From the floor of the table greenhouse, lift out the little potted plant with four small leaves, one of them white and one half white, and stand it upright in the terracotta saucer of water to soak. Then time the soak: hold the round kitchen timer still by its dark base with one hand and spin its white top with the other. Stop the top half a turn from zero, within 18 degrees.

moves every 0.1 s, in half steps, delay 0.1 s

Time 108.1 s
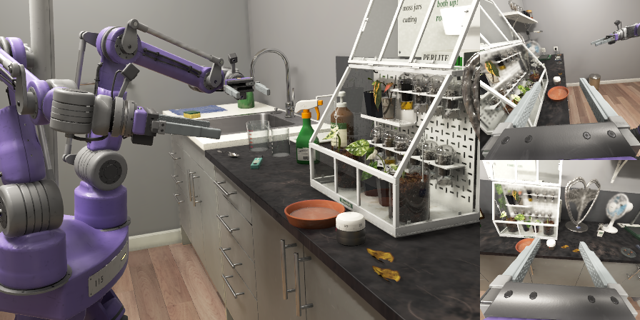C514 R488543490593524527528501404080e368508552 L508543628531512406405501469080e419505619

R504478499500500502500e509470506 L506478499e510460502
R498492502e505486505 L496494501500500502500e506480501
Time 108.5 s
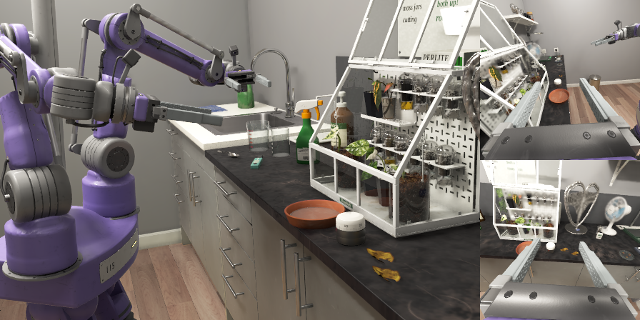C514 R489540489593524527528502404080e370501553 L509540628531512406405500469080e421496619

R496496501500500500500 L498496502
hold
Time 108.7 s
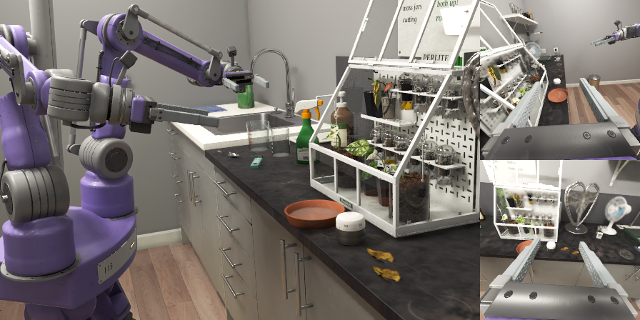C514 R487540490593524527528501404080e369501554 L508540628531512406405501469080e421496619

L506500499500500500490
L512504492504500501500
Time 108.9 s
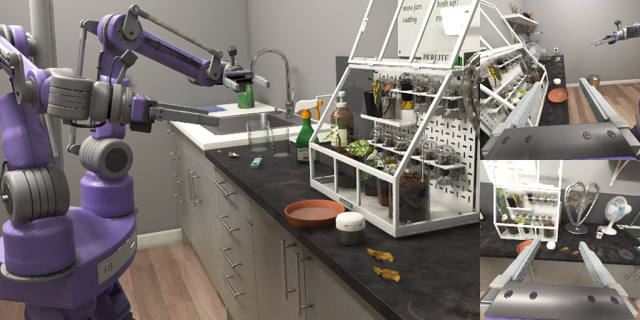C514 R488540490593524527528502404080e369501554 L509540628531512406405500469080e421496619

L521508483510500502500
L540514466520502501500
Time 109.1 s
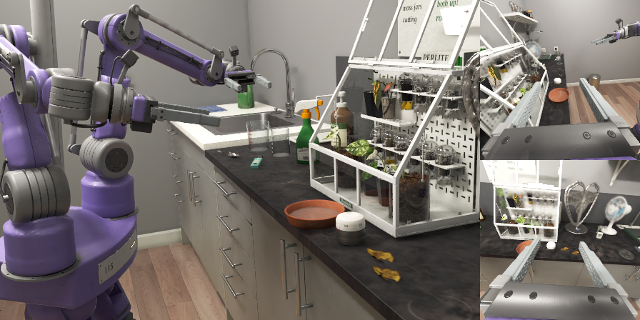C514 R488540490593524527528502404080e369501554 L510540627531514406405501469073e421496619

R502500498 L561524451528502503500
L574530444532500503500
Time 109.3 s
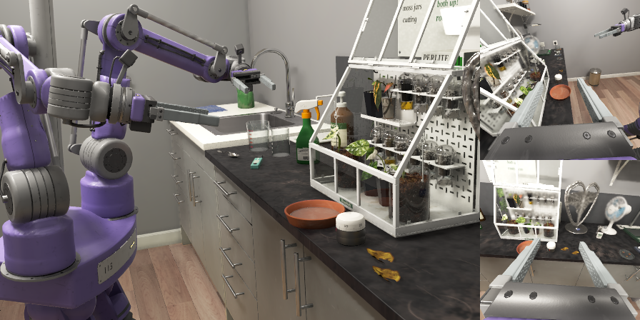C514 R488540490593524527528502404080e369501554 L515542622530523407405503470070e421496618

L581530441536500504500
L581530439538500502500
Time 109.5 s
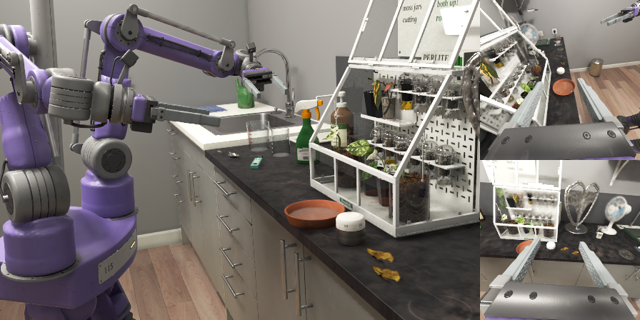C514 R488540489593524527528502404080e369501553 L524546616529534411405505471070e422496617

L581532439536500502500
L583532441536500504500
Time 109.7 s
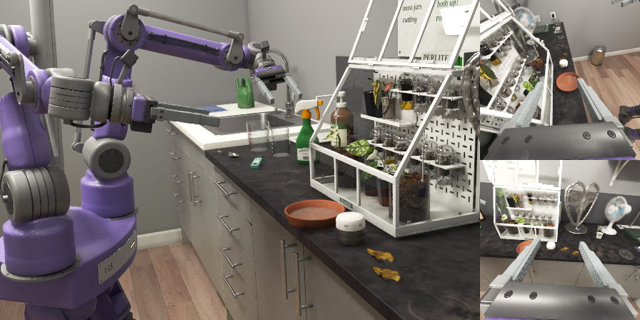C514 R488540490593524527528502404080e369501553 L533549609528547416404508472070e424497616

L585534443538500504500
L582536445538502502500
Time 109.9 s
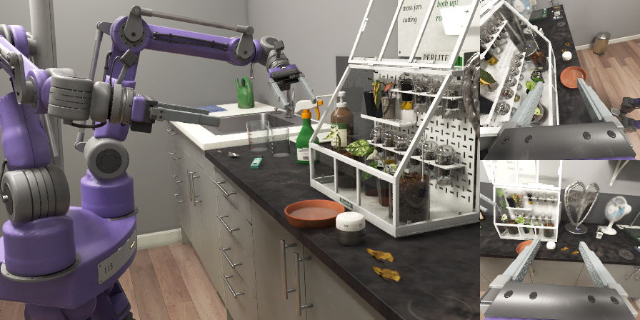C514 R488540490593524527528502404080e369501553 L542553603527559424404510474070e428498616

L582538445536502502500
L582538449536500504500
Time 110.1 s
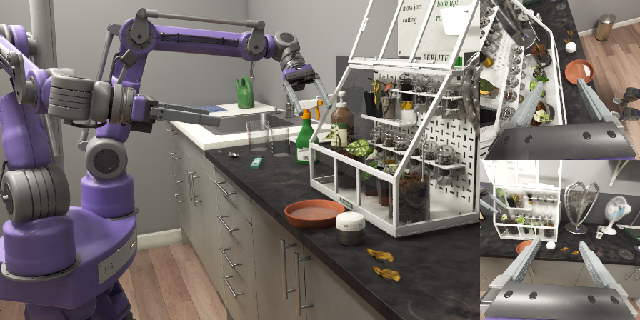C514 R488540490593524527528502404080e369501553 L549556598525567430404512476070e433500615

L579540452536500504500
L576542456534500502500
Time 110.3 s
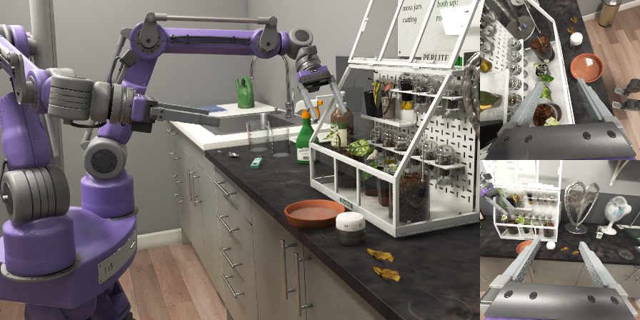C514 R488540490593524527528502404080e369501554 L560561591523578442403514479070e440503614

L572542457532500501500
L569542461532500501500
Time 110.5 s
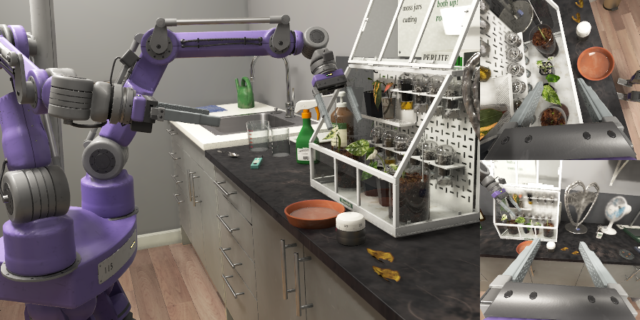C514 R488540490593524527528502404080e369501554 L566565588523584450403515481070e448507612

L566544467530500501500
L553538474524500502500
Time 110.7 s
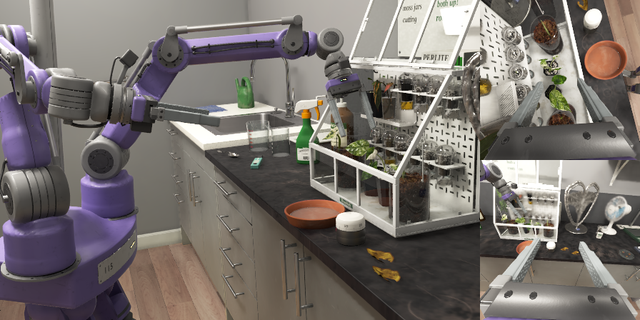C514 R488540490593524527528502404080e369501553 L574569583522589461403516483070e456513609

L535526484516500501500
L517514493510500500500
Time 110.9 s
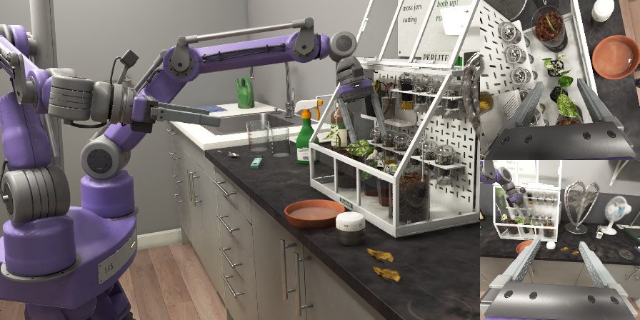C514 R488540489593525527528502404080e369501554 L581575580520593471403517485070e463519606

L507504497
L500500500500500500500
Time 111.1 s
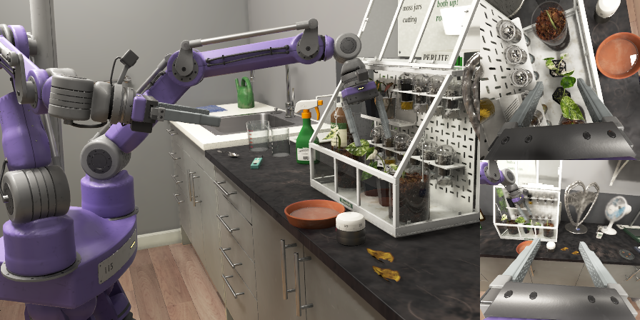C514 R488540490593524527528502404080e369501553 L582576579521594474403517486070e466522604

hold
hold
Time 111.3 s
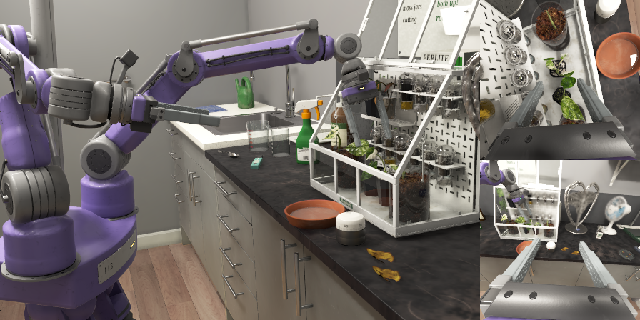C514 R488540489593524527528502404080e369501553 L582576579521594474403517486070e466522604

hold
L503512496500502500500
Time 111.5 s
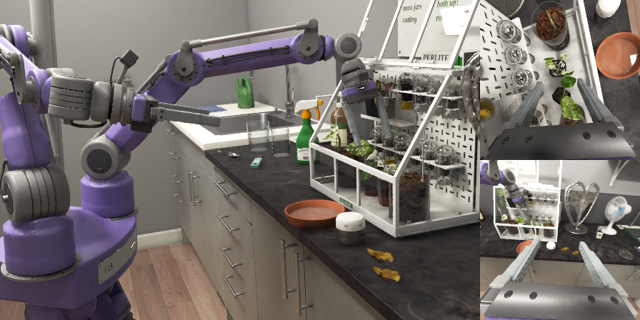C514 R488540490593524527528502404080e369501553 L582576579521594473403517486070e466522604

L507528493500504500500
L512550488502508500500
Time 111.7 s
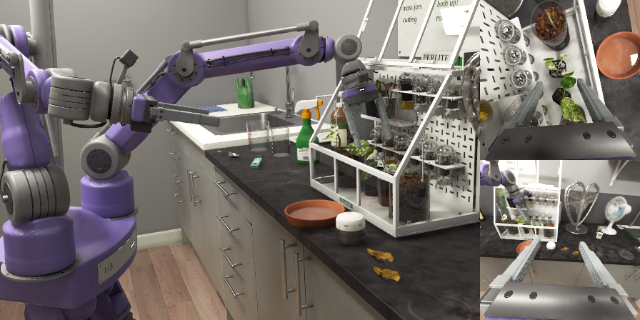C514 R488540490593524527528502404080e369501553 L583577579520594473402517487070e466523604

L515564484502510500500
L517568483502508500500
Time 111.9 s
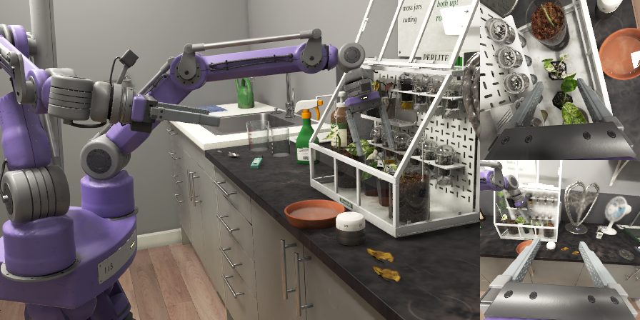C514 R488540490593524527528502404080e369501553 L584584577519594473402517490070e468524604

L519562485
L516552489500502500500
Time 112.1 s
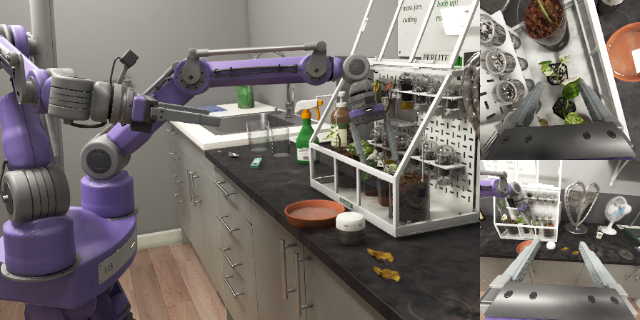C514 R488540490593524527528502404080e369501553 L586591575519595473402517493070e470527603

L514544490
L512536490
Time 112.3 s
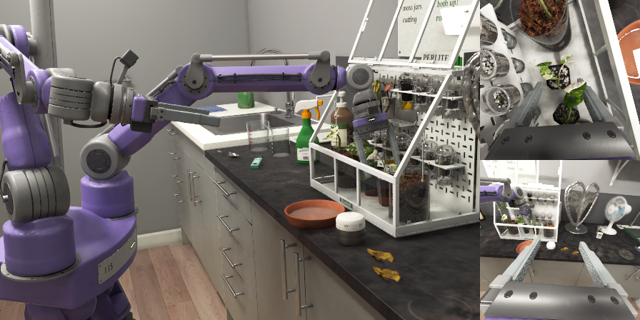C514 R488540490593524527528502404080e369501553 L588596574518595473402517493070e472531602

L510528491
L507516495
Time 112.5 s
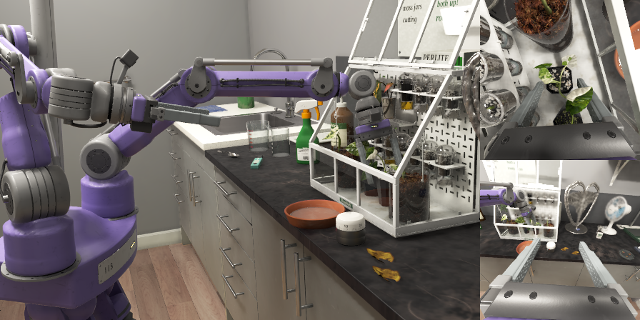C514 R488540490593524527528502404080e369501553 L589600573518595473402517493070e474533602

hold
hold
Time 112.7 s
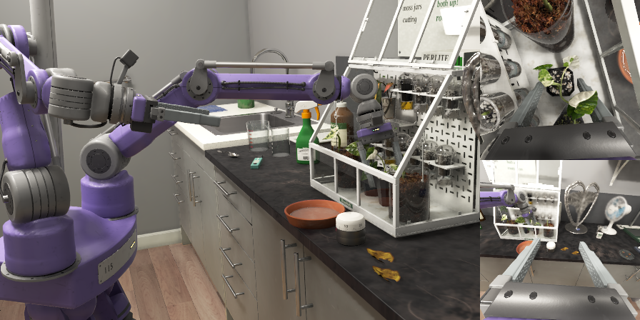C514 R488540490593524527528502404080e369501553 L590601573518595473402517493070e475534601

hold
L500500502500500500497
hold
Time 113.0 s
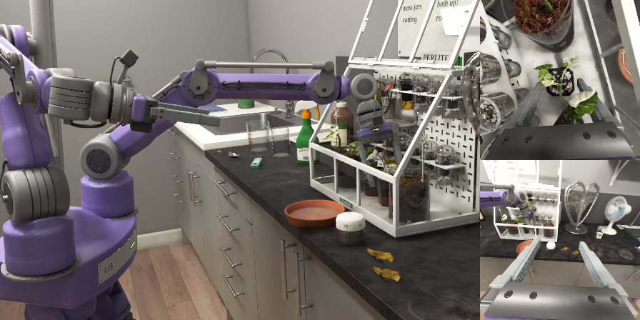C514 R488540490593524527528502404080e369501553 L590601573518595473402517493070e475534601

L500500500
L500500500500500500497
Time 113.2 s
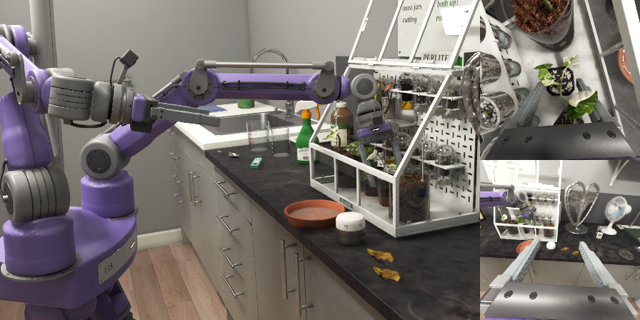C514 R488540490593524527528502404080e369501553 L590601573518595473402517493067e475534602

hold
L500500500500500500497
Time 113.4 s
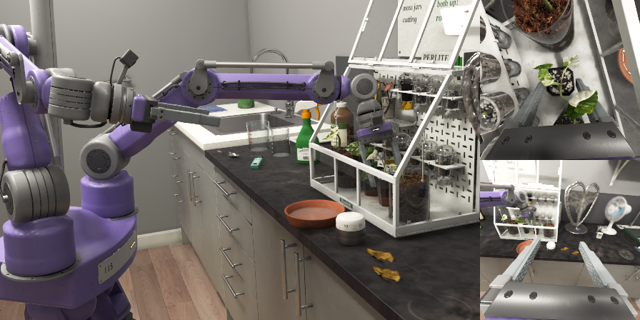C514 R488540490593524527528502404080e369501553 L590601573518595473402517493064e475534602

hold
L500500500500500500497
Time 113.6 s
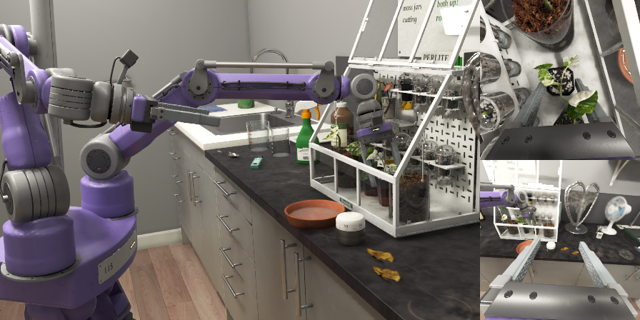C514 R488540490593524527528502404080e369501553 L590601573518595473402517493061e475534602

hold
L500500500500500500497
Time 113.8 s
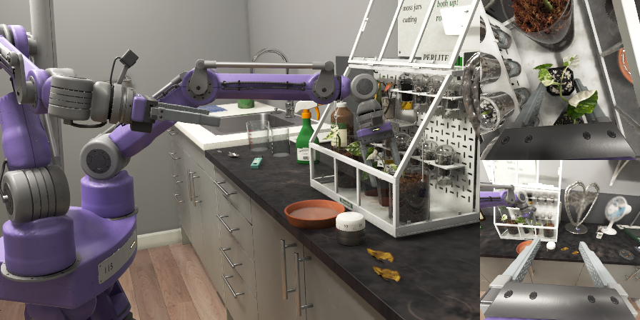C514 R488540490593524527528502404080e369501553 L590601573518595473402517493058e475534602

hold
L500500500500500500497
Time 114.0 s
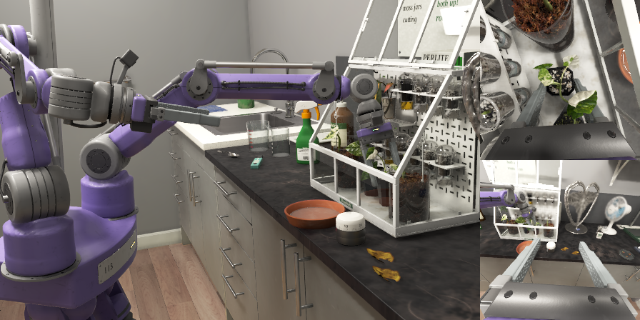C514 R488540490593524527528502404080e369501553 L590601573518595473402517493055e475534602

hold
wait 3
L493486495
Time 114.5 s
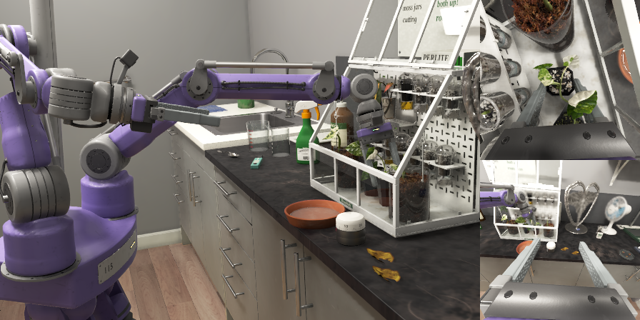C514 R488540490593524527528502404080e369501553 L590601573518595473402517493054e475534602

L487472492
L483462493
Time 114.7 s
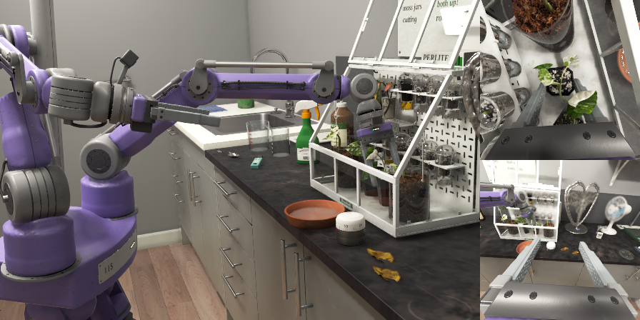C514 R488540490593524527528502404080e369501553 L589600572518595473402517493054e474533601

L481454495
L478440496
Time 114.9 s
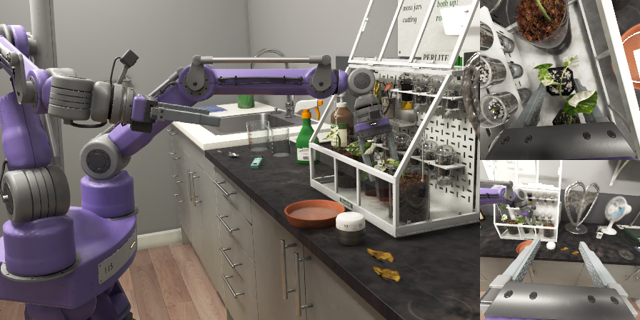C514 R488540489593524527528502404080e369501553 L587597572518595473402517493054e473531601

L478428500
L475416502500496500500
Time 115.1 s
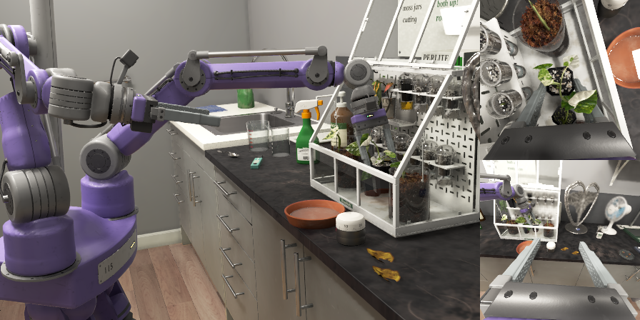C514 R488540490593524527528502404080e369501553 L585590571518595473402517493054e470528601

L469408503500490500500
L456406499500488500500
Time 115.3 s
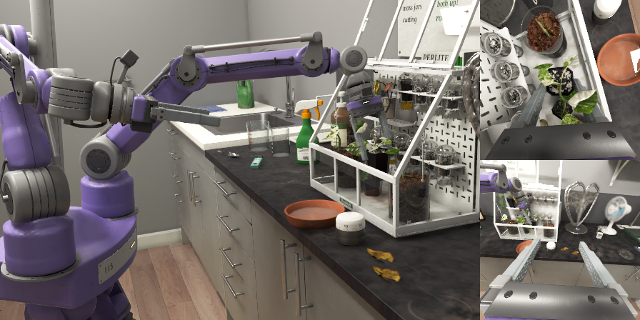C514 R488540490593524527528502404080e369501553 L583581571519595474402517492054e468524601

L441414492500486500500
L422438481500480500500
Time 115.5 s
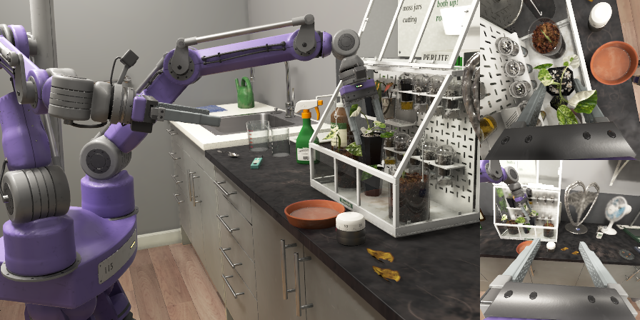C514 R488540490593524527528502404080e369501553 L578571571520595475402517488054e463519602

L407462472500474500500
L398484469500474500500
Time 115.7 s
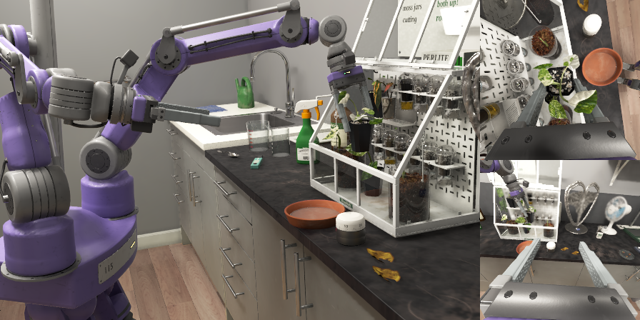C514 R488540490593524527528502404080e369501553 L570563570522595476403517481054e454511601

L398500467500474500500
L406522470500472500500
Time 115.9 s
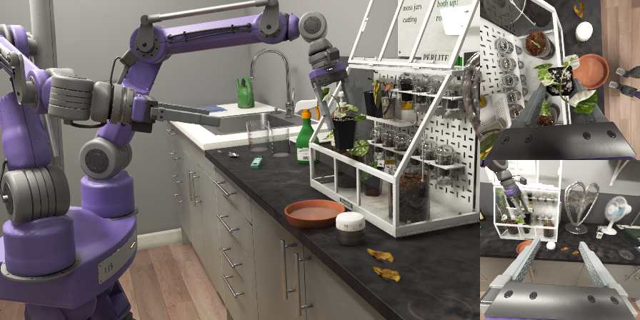C514 R488540489593524527528502404080e369501553 L559561566524595478406518471054e442504602

L419544474500472502500
L446570483500472502500
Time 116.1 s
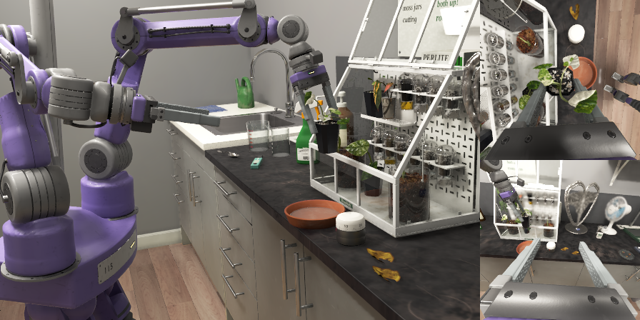C514 R488540490593524527528502404080e369501553 L548564563527594481410518461054e431499603

L473588491500474502500
L490592498500478500500
